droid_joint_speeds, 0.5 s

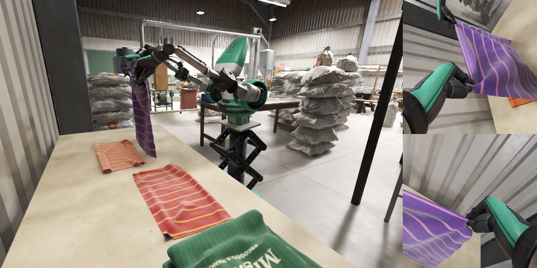R joints 125 29 -86 54 80 -63 28, 727 -191 1273, 34 10 -93, 94 2 35, 0, tips 12 47 123, 22 49 125, 2 47 126, -12 47 122, -28 49 109. L joints 114 14 -49 20 91 -79 -82, 729 165 1225, 53 -6 -84, -14 98 -15, 0, tips 10 -48 122, 21 -50 125, 4 -54 127, -12 -47 122, -27 -49 110. Torso joints 228. Base. Camera 945 1134 1268, -47 -83 -29, -87 49 1

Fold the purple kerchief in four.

[0.00, 0.00, 0.00, 0.00, 0.00, 0.00, 0.00, 1.00, 0.000, 0.000, 0.000, 0.000, 0.000, 0.000, 0.000, 0.000, 0.000, 0.000, 0.000, 0.000, 0.000, 0.000, 0.000, 0.00, 0.00, 0.00, 0.00, 0.00, 0.00, 0.00, 1.00, 0.000, 0.000, 0.000, 0.000, 0.000, 0.000, 0.000, 0.000, 0.000, 0.000, 0.000, 0.000, 0.000, 0.000, 0.000, 0.000, 0.000, 0.000, 0.000]
